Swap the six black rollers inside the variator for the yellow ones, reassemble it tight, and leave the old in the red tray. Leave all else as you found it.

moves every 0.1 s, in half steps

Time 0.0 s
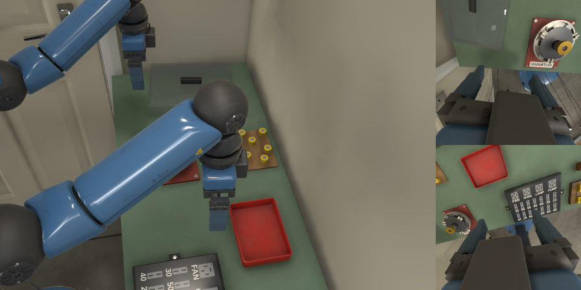C550 R503665357500600500507500400094e438626315 L457681459500600500507500400094e400647409

R500500500500500500466 L500500500500500500466
R492506500500510500500 L501502486
R482514497500528500500 L504506464
R468528497500550500500 L507512432
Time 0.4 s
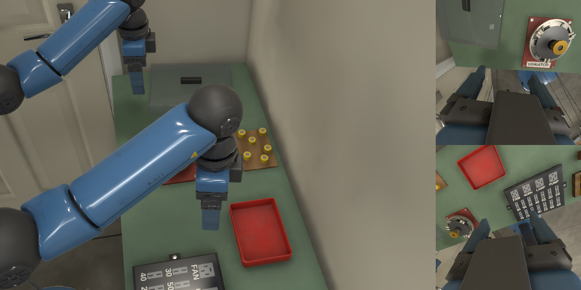C550 R501667357500600500492500400076e436627315 L457682454500600500507500400083e399648407

R454538496500572500500 L512518404
R446546494500584500500 L513522388
R444548494500590500500 L513522386
R444550494500590500500 L510518404
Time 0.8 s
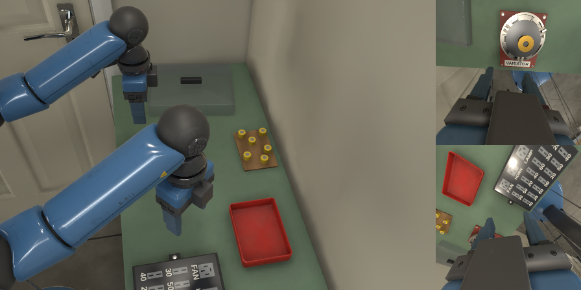C550 R489678356500600500433500426060e427635311 L460687430500600501507501400060e392651396

R446550494500590500500 L509514430
R446550496500590500500 L506508460
R444550498500592500500 L503502484
R444548496500590500500
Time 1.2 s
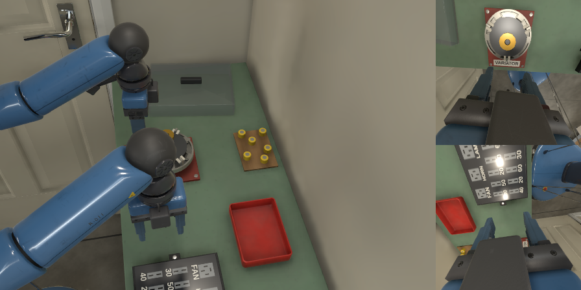C550 R477689355500600500401500486060e416642306 L461689422500600500507500400060e390652393

R446546496500588500500
R454540496500576500500
R468530497502554500500
R482516497502532500500 L500500500
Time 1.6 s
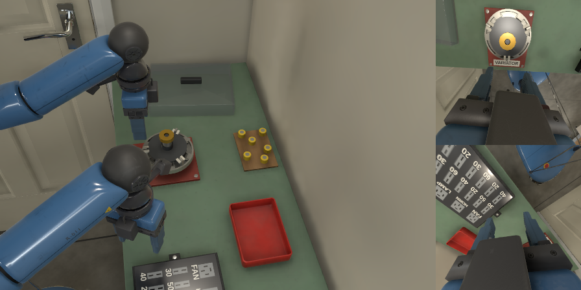C550 R468697354500600500406500535060e408647302 L461689422500600500507500400060e390652393

R492506500500514500500
hold
hold
hold
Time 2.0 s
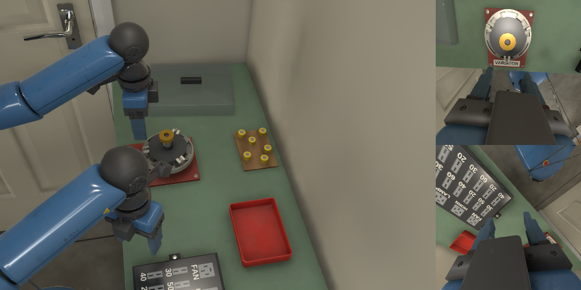C550 R467697354500600500408500538060e408647301 L461689422500600500507500400060e390652393

B502504503
B508513512
B515525524
B522536534
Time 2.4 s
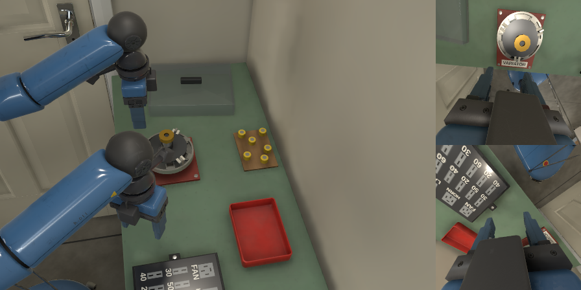C550 R469697365500600501406500533060e412647309 L460688433500600501512501401060e390652400

B527545541
B529550545
B529551546
B526547543
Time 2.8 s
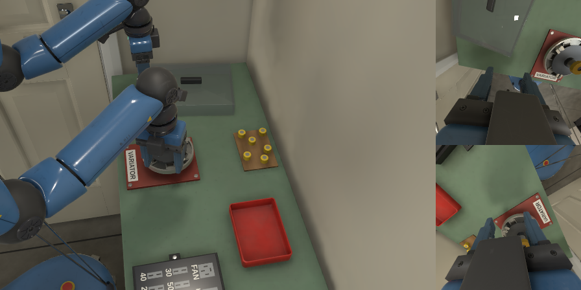C550 R476698407500600500402500520060e425647339 L457689472500600500526500403060e391652426

B522540537
R494496490 B517530529
B511519519
B505507508
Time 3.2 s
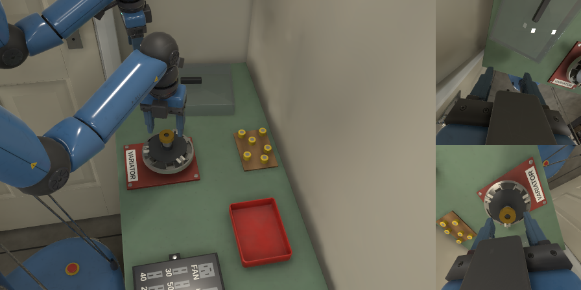C550 R474698428500600499401500512060e431647360 L450689492500600499533499406060e389652444

hold
hold
hold
hold
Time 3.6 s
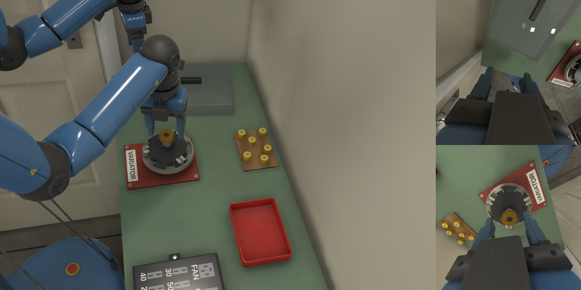C550 R475697425500600500401500512060e431647360 L451688489500600500533500406060e389652443

hold
hold
hold
hold
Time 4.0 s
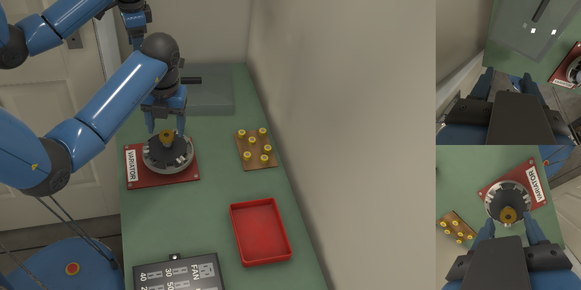C550 R475697427500600500401500512060e431647360 L451689491500600500533500406060e389652444

hold
hold
hold
hold
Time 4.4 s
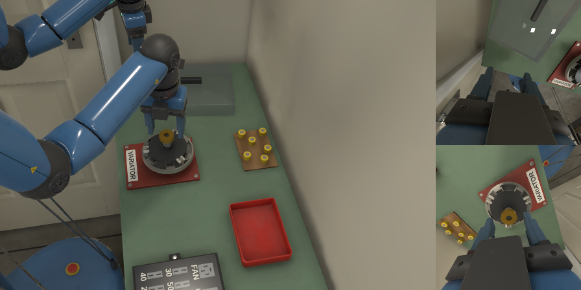C550 R475697426500600500401500512060e431647360 L451689490500600500533500406060e389652444

hold
hold
hold
hold
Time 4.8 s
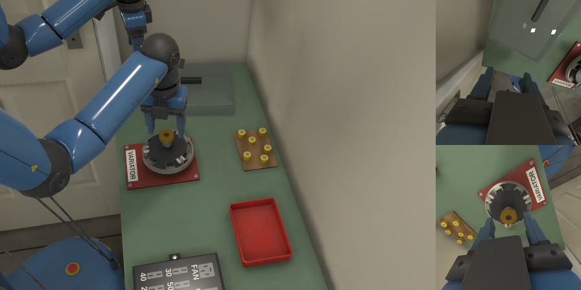C550 R475697426500600500401500512060e431647360 L451689491500600500533500406060e389652444

hold
hold
hold
hold
hold
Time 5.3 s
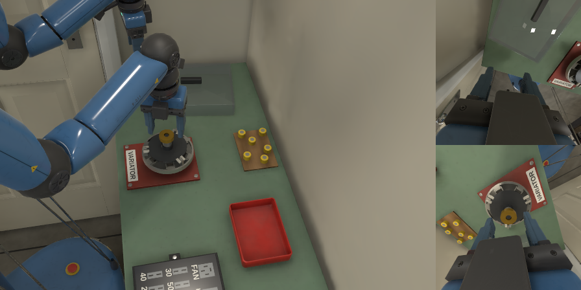C550 R475697426500600500401500512060e431647360 L451689491500600500533500406060e389652444

hold
R500506498500520500500
R500516498500536500500
R498524498500528500500
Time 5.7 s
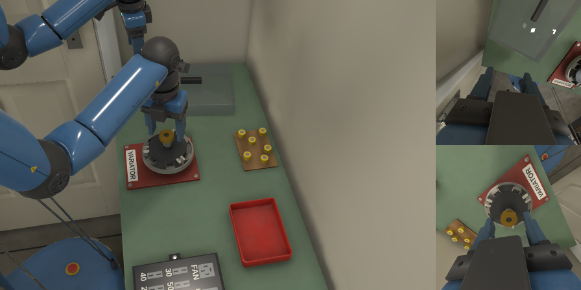C550 R475700426500600500404500528060e431647360 L451689490500600500533500406060e389652444

R498526500500512500460
R500518500500504500460
R500506500500500500460
R500500500
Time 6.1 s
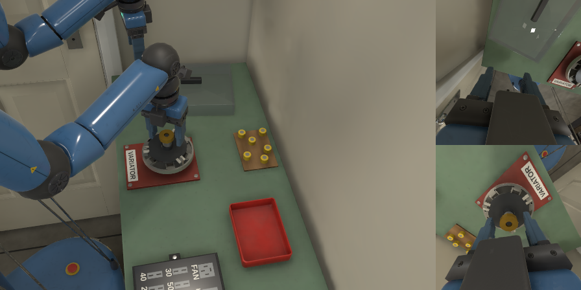C550 R475703426500600500405500531052e431647359 L451689490500600500533500406060e389652444

R500498500500500500500
R500498500500500500460
R500500500500500500466
hold
R500500500500492500500
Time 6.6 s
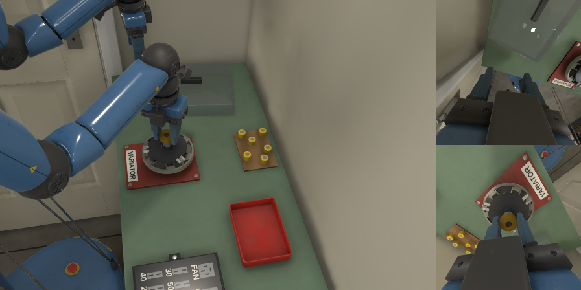C550 R475703426500600500405500531034e431647360 L451689490500600500533500406060e389652444

R500500500500456500500
R500500500500414500500
R500500500500396500500
R500500500500394500500
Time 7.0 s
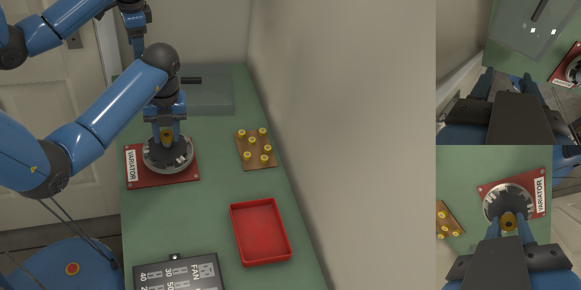C550 R475703426500600500403500477034e431647360 L451689490500600500533500406060e389652444

R500500500500394500500
R500500500500394500500
R500500500500394500500
R500500500500392500500
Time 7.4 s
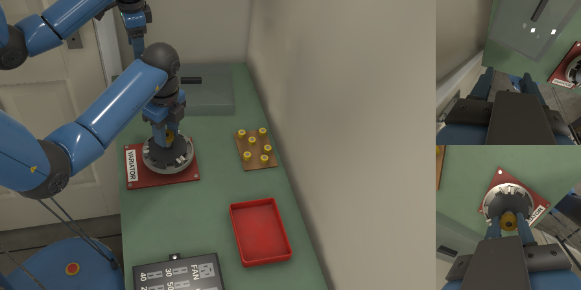C550 R475703426500600500450500414034e431647360 L451689490500600500533500406060e389652444

R500500500500392500500
R500498500500394500500
R500498500500394500500
R500498500500392500500
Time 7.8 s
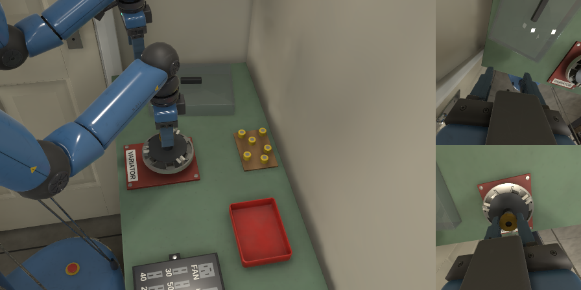C550 R475703426500600500529500404034e431647359 L451689490500600500533500406060e389652444

R500498500500394500500
R500500500500394500500
R500500500500392500500
R500500500500394500500
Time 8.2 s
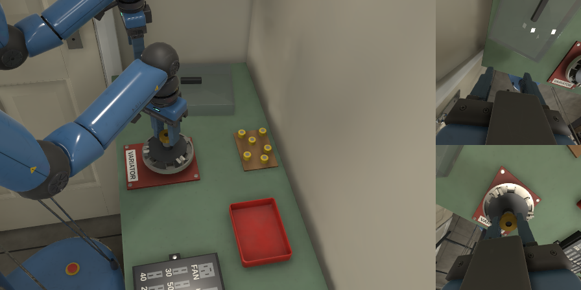C550 R475703426500600500590500456034e431647359 L451689490500600500533500406060e389652444

R500500500500394500500
R500500500500394500500
R500500500500392500500
R500500500500392500500
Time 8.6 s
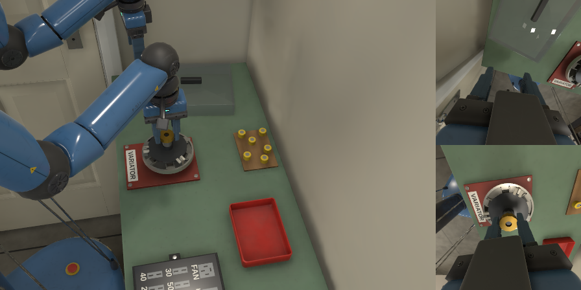C550 R475703426500600500594500535034e431647359 L451689490500600500533500406060e389652444

R500500500500394500500
R500500500500394500500
R500500500500394500500
R500498500500392500500
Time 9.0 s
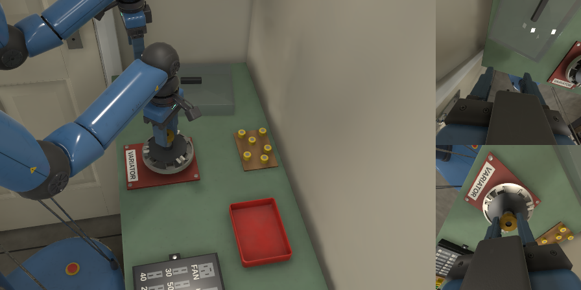C550 R475703426500600500539500592034e431647359 L451689490500600500533500406060e389652444

R500498500500392500500
R500498500500394500500
R500498500500394500500
R500500500500400500510
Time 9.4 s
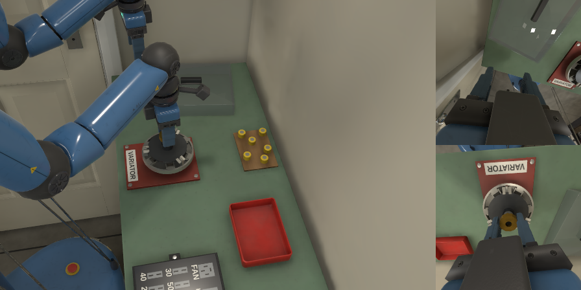C550 R475703426500600500459500591034e431647359 L451689490500600500533500406060e389652444

R500500500500438500509
R500500500500478500500
R500500500500494500500
R500500500500504500500
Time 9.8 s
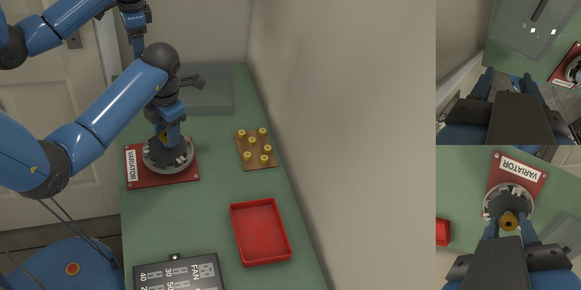C550 R475703426500600500434500575043e431647360 L451689490500600500533500406060e389652444

R500498498500544500500
R500498498500586500500
R500500500500604500500
R500500500500606500500
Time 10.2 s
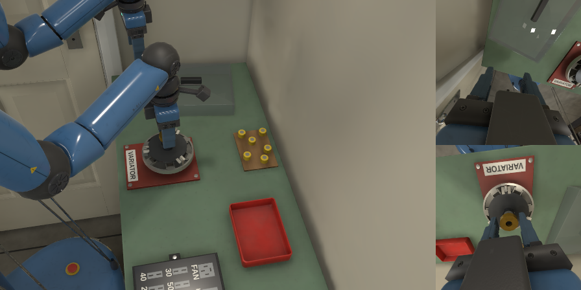C550 R475703426500600500482500598043e431647359 L451689490500600500533500406060e389652444

R500500500500606500500
R500500500500606500500
R498500500500608500500
R498500500500608500500
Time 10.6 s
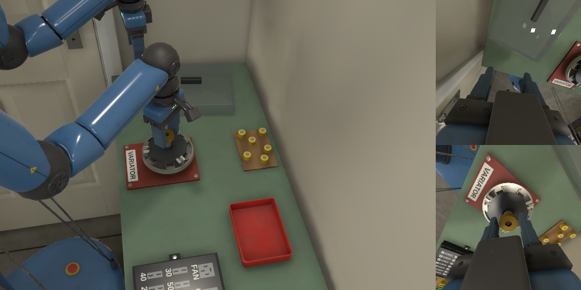C550 R475703426500600500551500586043e431647359 L451689490500600500533500406060e389652444

R500498500500606500500
R500498500500606500500
R500500500500608500500
R500500500500608502500
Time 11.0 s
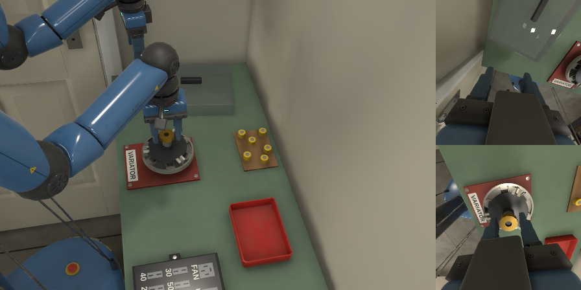C550 R475703426500600500599500510043e431647359 L451689490500600500533500406060e389652444

R500500500500606502500
R500500500500606500500
R500500500500606500500
R498498498500606500500
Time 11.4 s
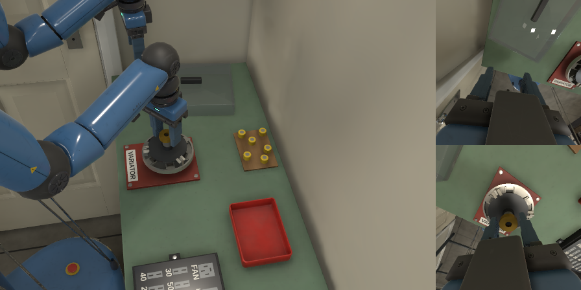C550 R475703426500600500576500435043e431647359 L451689490500600500533500406060e389652444

R500498498500608500500
R500500500500608500500
R500500500500606500500
R500500500500606500500
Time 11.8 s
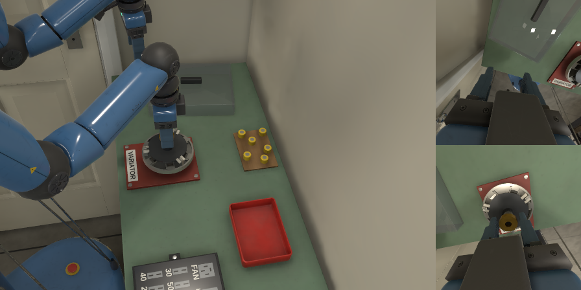C550 R475703426500600500504500400043e431647359 L451689490500600500533500406060e389652444

R500500500500608500500
R500498500500606500500
R500498500500606500500
R500500500500606500500
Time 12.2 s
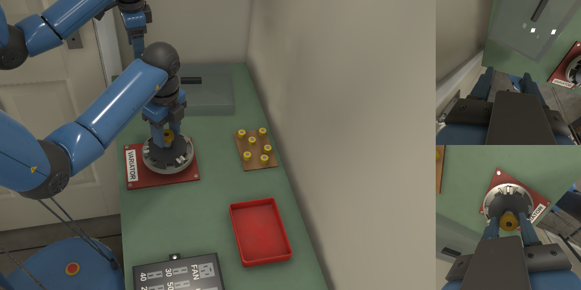C550 R475702426500600500430500429043e431647360 L451689490500600500533500406060e389652444

R498500500500608500500
R500500500500608500500
R500500500500606500500
R500498500500600500460
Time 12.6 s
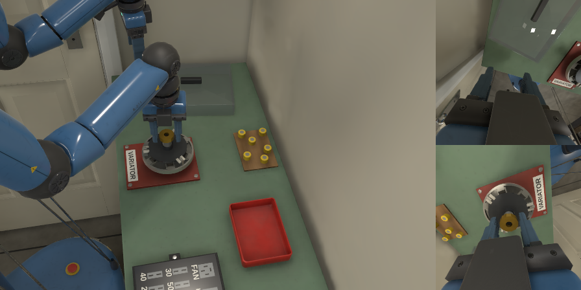C550 R475703426500600500400500504043e431647360 L451689490500600500533500406060e389652444

R500498500500562500460
R500500500500524500460
hold
R500500500500500498461
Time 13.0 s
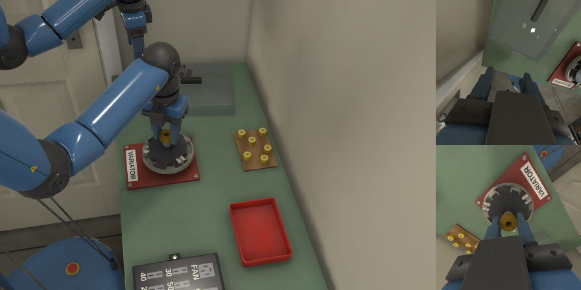C550 R475703426499600500405499532034e431647360 L451689490500600500533500406060e389652444

hold
hold
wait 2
R500500500500454500500
R500500500500408500500
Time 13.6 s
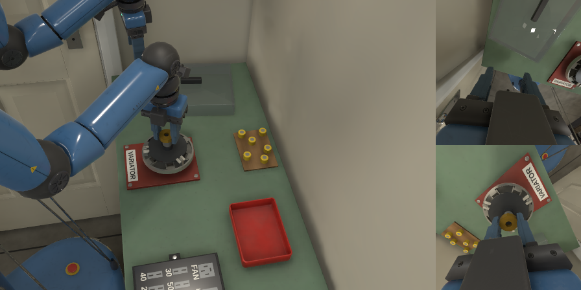C550 R475703426500600500402500518034e431647360 L451689490500600500533500406060e389652444

R500498500500394500500
R500500500500394500500
R500500500502394500500
R500500500502394500500
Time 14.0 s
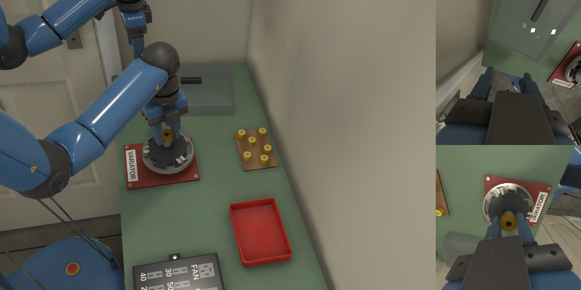C550 R475703426500600500419500441034e431647360 L451689490500600500533500406060e389652444

R500498500500394500500
R500498500500392500500
R500498500500392500500
R500498500500394500500
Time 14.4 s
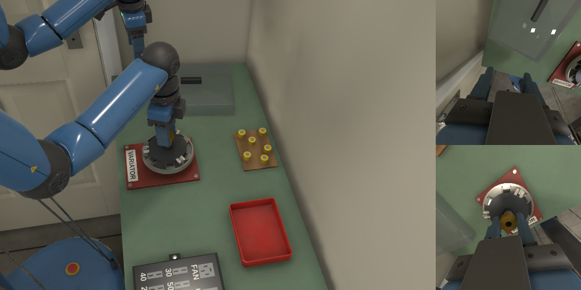C550 R475702426500600500489500401034e431647360 L451689490500600500533500406060e389652444

R500498500500394500500
R500498500500392500500
R500498500500392500500
R500498500500394500500
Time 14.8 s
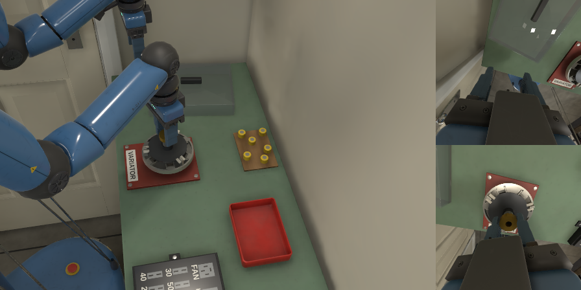C550 R475702426500600500565500424034e431647360 L451689490500600500533500406060e389652444

R500498500500394500500
R500498500500394500500
R500498500500392500500
R500500500500392500500
